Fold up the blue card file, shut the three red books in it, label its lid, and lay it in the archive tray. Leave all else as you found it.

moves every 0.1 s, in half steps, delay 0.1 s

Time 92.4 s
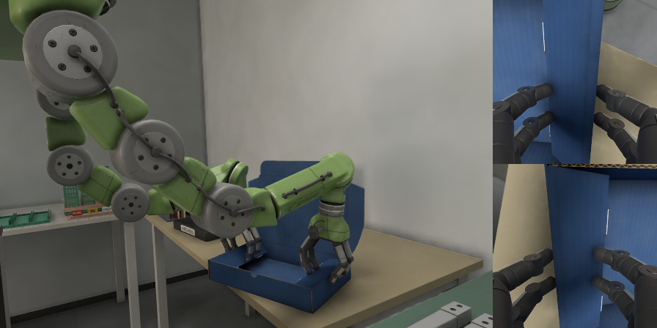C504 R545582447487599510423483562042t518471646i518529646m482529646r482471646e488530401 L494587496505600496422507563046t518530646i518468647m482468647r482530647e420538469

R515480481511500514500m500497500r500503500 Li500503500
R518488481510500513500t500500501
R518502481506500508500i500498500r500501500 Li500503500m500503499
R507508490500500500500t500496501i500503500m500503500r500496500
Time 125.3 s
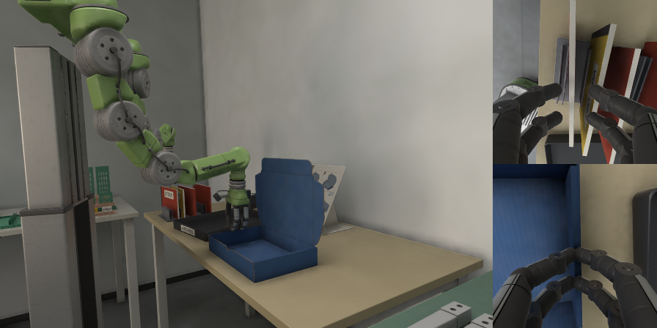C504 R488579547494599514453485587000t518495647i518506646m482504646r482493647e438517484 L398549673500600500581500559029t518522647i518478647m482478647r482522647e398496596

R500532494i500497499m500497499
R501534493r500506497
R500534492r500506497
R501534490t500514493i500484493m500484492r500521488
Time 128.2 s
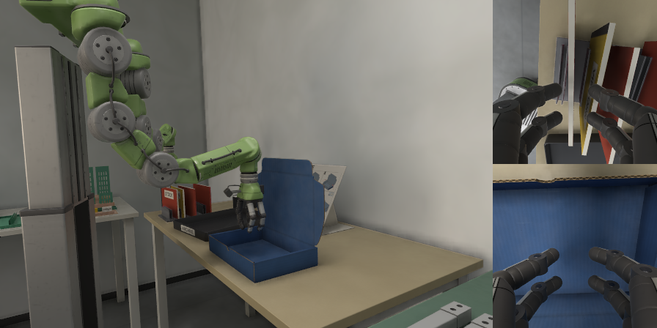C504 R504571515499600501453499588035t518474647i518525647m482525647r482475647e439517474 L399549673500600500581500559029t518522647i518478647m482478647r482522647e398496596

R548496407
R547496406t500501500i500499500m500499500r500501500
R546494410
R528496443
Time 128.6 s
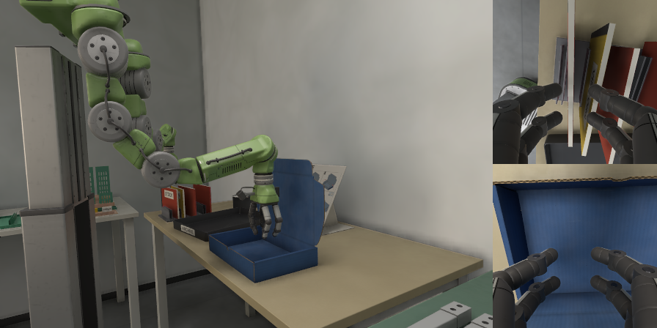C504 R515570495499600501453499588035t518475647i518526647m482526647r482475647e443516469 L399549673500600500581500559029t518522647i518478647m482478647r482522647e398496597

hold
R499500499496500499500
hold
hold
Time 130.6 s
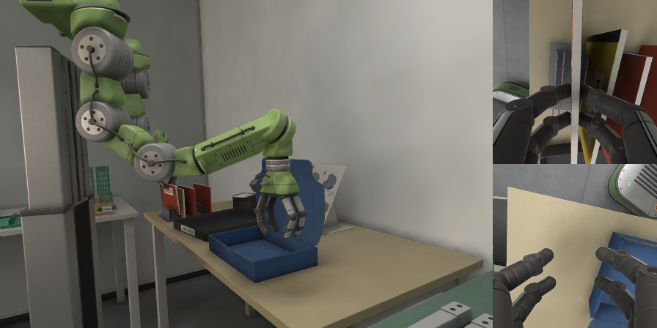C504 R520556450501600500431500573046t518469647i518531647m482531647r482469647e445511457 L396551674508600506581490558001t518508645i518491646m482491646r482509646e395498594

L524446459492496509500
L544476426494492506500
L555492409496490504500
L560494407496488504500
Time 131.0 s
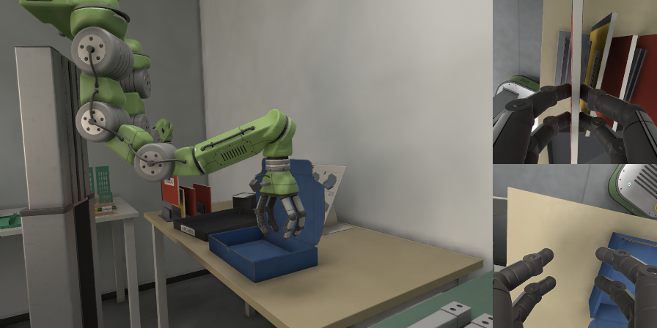C504 R520556450501600500431501573046t518469647i518531647m482531647r482469647e445511457 L402542663502600502579497561001t518508645i518491646m482491646r482509646e398497584

R499500496 L567496414494480503500
L574498421494472503500
L578500431494468503500
L583502438494468503500
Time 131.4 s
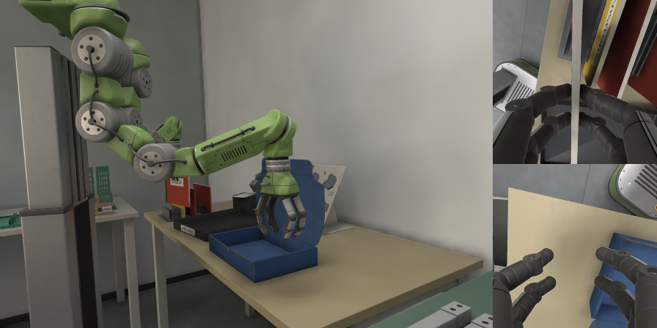C504 R520556450501600500431500573046t518469647i518531647m482531647r482469647e445511457 L417542645499600500568501573001t518508645i518491646m482491646r482509646e401499572

L591502441496476501500
L598500442497486500500e513500484
L603500444499496499500e514498491
L605500446500504497500e520500497
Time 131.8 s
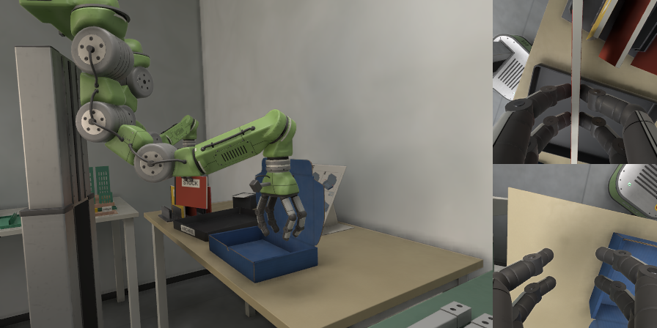C504 R520556450501600500431500573046t518469647i518531647m482531647r482469647e445511457 L437542633497600498556503583001t518508645i518491646m482491646r482509646e404499568

L605500443500508497500
L601500439501512496500
L592500428503516494500
L584498417503522494500
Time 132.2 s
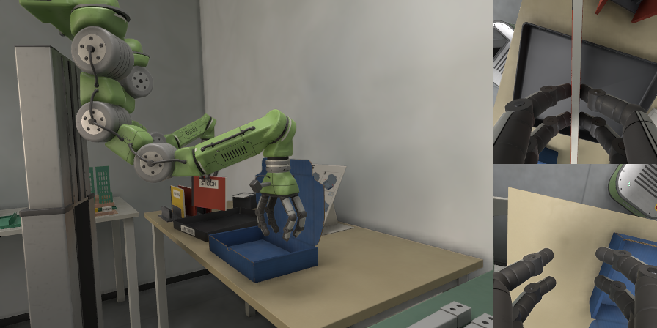C504 R520556450501600500431500573046t518469647i518531647m482531647r482469647e445511457 L460542620499600500562501578001t518508645i518491646m482491646r482509646e408501567

L574496407504526493500
L565498399506528491500
L558498395504528490500
L554498393504524490500
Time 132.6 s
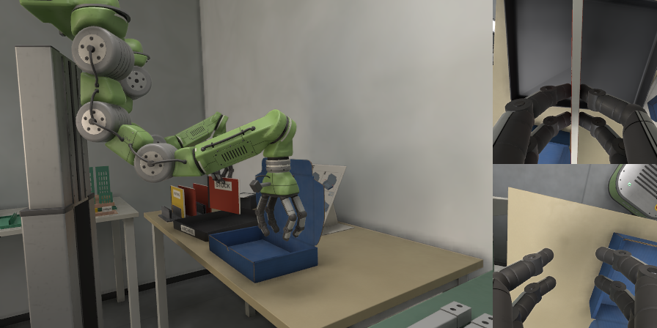C504 R520556450501600500431500573046t518469647i518531647m482531647r482469647e445511457 L476542600503600504576495565001t518508645i518491646m482491646r482509646e409504563

L548496390506518489500
L542496388506514489500
L537496385506512489500
L535496384507510487500
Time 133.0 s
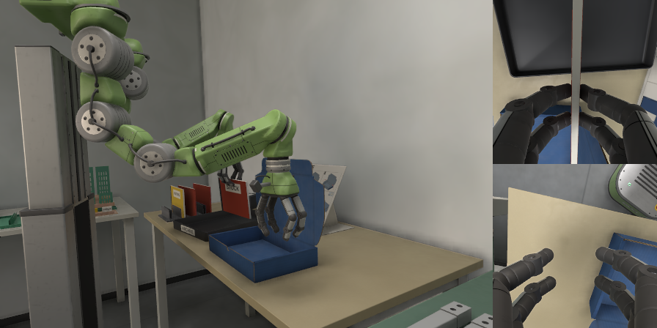C504 R520556450501600500431500573046t518469647i518531647m482531647r482469647e445511457 L486542577511599508583486555001t518508645i518491646m482491646r482509646e408507559

L534496385505510486500
L534496385504508487500
L538500386505508486500
L544504389508506483500
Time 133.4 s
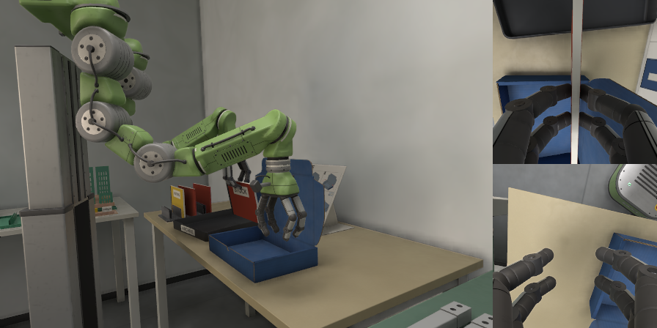C504 R520556450501600500431500573046t518469647i518531647m482531647r482469647e445511457 L494541552520597512584476548001t518508645i518491646m482491646r482509646e411510554

L550508392510504481500
L554512396508502480500
L550528412505502483500
L546544430504502487500
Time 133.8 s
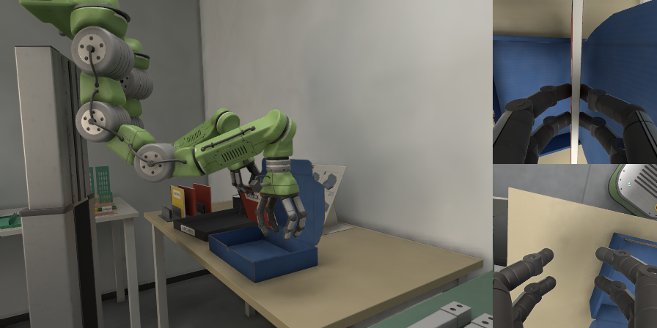C504 R520556449501600500431500573046t518469647i518531647m482531647r482469647e445511457 L506544530533593519581462544001t518508645i518491646m482491646r482509646e419512547

L535558459503500491500
L525562480
L518564490
L515560493497502497500
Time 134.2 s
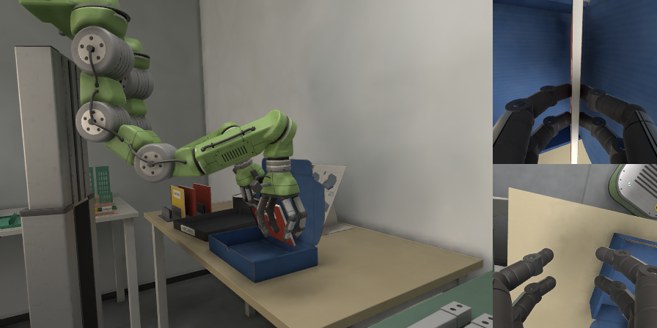C504 R520556449501600500431500573046t518469647i518531647m482531647r482469647e444511457 L513557521536591521580458543001t518508645i518491646m482491646r482509646e423514543

L508538497
hold
hold
hold
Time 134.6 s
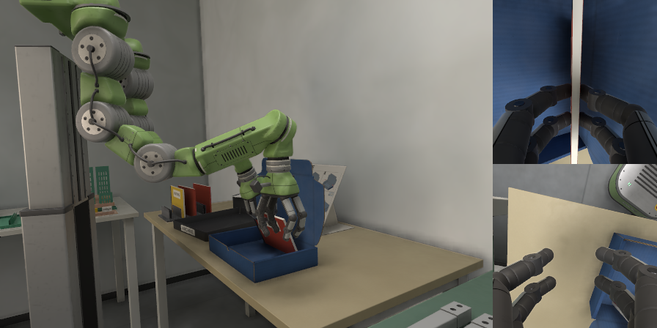C504 R520556449501600500431500573046t518469647i518531647m482531647r482469647e444511457 L515564521537591520580458543001t518508645i518491646m482491646r482509646e423515543

L499498501
hold
R497496506 L500498503
hold
hold
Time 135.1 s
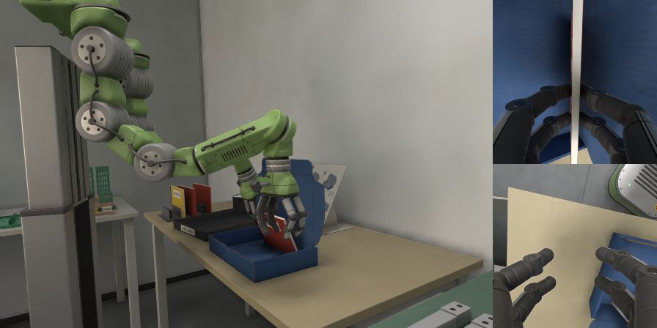C504 R520556450501600500431500573046t518469647i518531647m482531647r482469647e444511457 L515564521537591520580458543001t518508645i518491646m482491646r482509646e423515543

hold
L487504496t500484492i500525486m500525486r500475487
L476512493t500498499i500503499m500503499r500497499
L473518490t500501500i500499500m500499500r500501500
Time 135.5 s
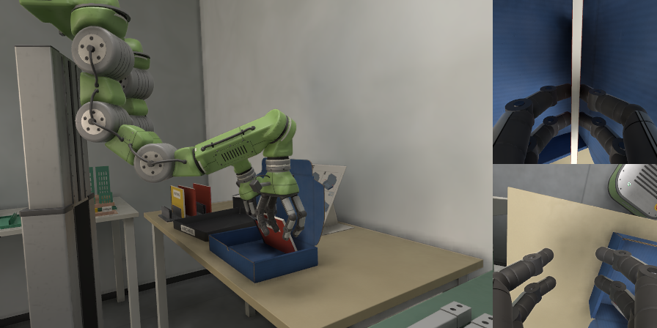C504 R520556450501600500431500573046t518469647i518531647m482531647r482469647e444511457 L513565520538591520580458543003t518509646i518490647m482490647r482509646e422516544

L473520490501500501500t500502500i500499500m500499500r500501500
L476522490t500502500i500499499m500499499r500502500
L477526492499500501500t500503500i500499499m500499499r500502500
L480526492497500503500t500509500i500492499m500492499r500510499
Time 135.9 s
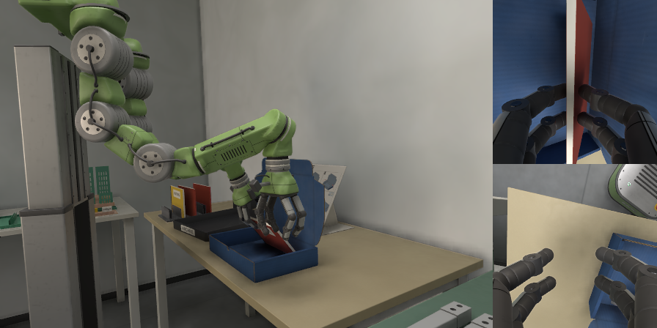C504 R520556450501600500431500573046t518469647i518531647m482531647r482469647e445511457 L508571517537591520580458543009t518512646i518487646m482487647r482512647e419517544

L482526493t500514501i500485500m500485500r500516500
L483526492497500503500t500518501i500482500m500478499r500519500
L482530493497500506500t500516500i500484500m500476498r500516500
L487530496497500506500t500510500i500488500m500482498r500510500
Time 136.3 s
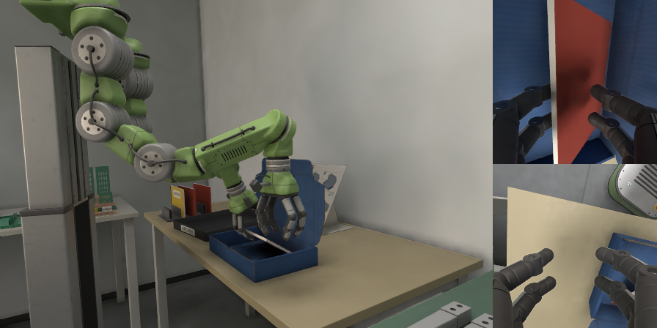C504 R520556450501600500431500573046t518469647i518531647m482531647r482469647e444511457 L505576515534592519581461544044t518530647i518470647m482468646r482529646e417519544

L489532497497500506500i500492499m500496500
L491534497496500507500m500504501
L494534497494500509500
L496536501493500510500
